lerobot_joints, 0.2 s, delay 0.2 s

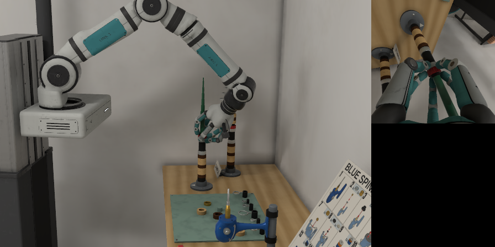R joints -12 47 89 30 76 -149, 504 222 197, -54 37 -75, -62 43 66, 30, tips 0 -21 147, 21 -6 147, 14 20 147, -14 18 147, -20 -7 147. Torso joints 744. Camera 629 -1504 681, -11 96 -25, 99 11 1
{"j1.pos": -12.4, "j2.pos": 47.3, "j3.pos": 89.5, "j4.pos": 29.7, "j5.pos": 75.9, "j6.pos": -148.9, "grip.pos": 19, "thumb_x.pos": 0.0, "thumb_y.pos": -21.5, "thumb_z.pos": 146.8, "index_x.pos": 21.2, "index_y.pos": -6.3, "index_z.pos": 147.4, "middle_x.pos": 14.2, "middle_y.pos": 20.4, "middle_z.pos": 147.5, "ring_x.pos": -14.4, "ring_y.pos": 18.4, "ring_z.pos": 146.9, "little_x.pos": -19.6, "little_y.pos": -6.5, "little_z.pos": 147.4, "t1.pos": 744.0}

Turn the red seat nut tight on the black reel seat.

{"j1.pos": -8.4, "j2.pos": 40.2, "j3.pos": 103.3, "j4.pos": 43.2, "j5.pos": 63.0, "j6.pos": -142.1, "grip.pos": 7, "thumb_x.pos": 0.0, "thumb_y.pos": -9.7, "thumb_z.pos": 140.9, "index_x.pos": 4.3, "index_y.pos": -1.3, "index_z.pos": 138.1, "middle_x.pos": 2.9, "middle_y.pos": 4.2, "middle_z.pos": 138.4, "ring_x.pos": -2.9, "ring_y.pos": 3.8, "ring_z.pos": 137.8, "little_x.pos": -5.5, "little_y.pos": -1.4, "little_z.pos": 137.9, "t1.pos": 744.0}
